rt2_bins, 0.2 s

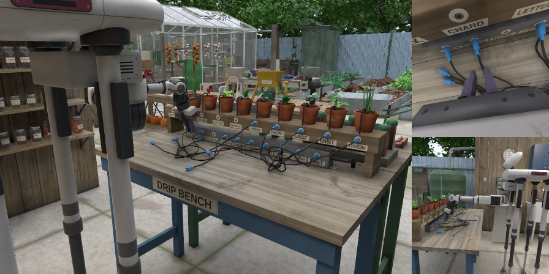R 783 279 77, 35 1 -94, 1 -100 0, 18. Base. Camera -272 -782 438, 71 65 -26, 67 -74 -1

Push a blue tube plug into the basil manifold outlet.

0 122 129 121 128 128 135 212 128 128 128
